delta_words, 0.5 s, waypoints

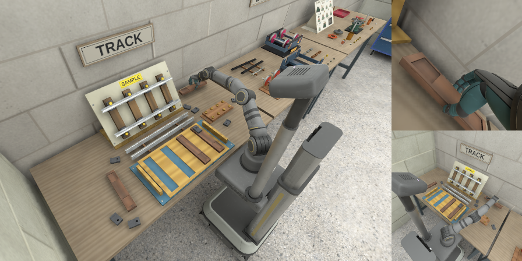R 22 925 1263, -9 99 11, -65 -14 74, 37, tips 13 12 104, 18 61 105, 4 61 106. Base. Camera 969, 3 74 67, 100 -4 0

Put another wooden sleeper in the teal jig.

R right 1 up 83 near 79 ccw 16 close 14t502528493i499482495m500488497 B500500500
